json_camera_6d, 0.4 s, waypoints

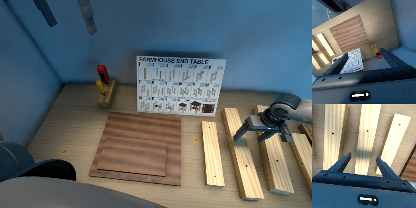R 429 163 712, 0 60 80, -100 -5 4, 100. L -244 -228 438, 0 60 80, -95 -25 20, 128. Base. Head 19 53. Camera 803, 0 -60 -80
{"right": {"position": [0.429, 0.163, 0.712], "rotation": [-0.068, 0.800, -0.597, -0.998, -0.054, 0.042], "gripper": 0.100}, "left": {"position": [-0.244, -0.228, 0.438], "rotation": [-0.321, 0.757, -0.568, -0.947, -0.255, 0.196], "gripper": 0.128}, "base": [0.000, 0.000, 0.000], "head": [0.328, 0.923]}

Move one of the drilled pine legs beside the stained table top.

{"right": {"position": [0.429, 0.215, 0.780], "rotation": [-0.068, 0.799, -0.597, -0.998, -0.054, 0.041], "gripper": 0.100}, "left": {"position": [-0.244, -0.228, 0.438], "rotation": [-0.321, 0.757, -0.569, -0.947, -0.255, 0.196], "gripper": 0.128}, "base": [0.000, 0.000, 0.000], "head": [0.328, 0.923]}
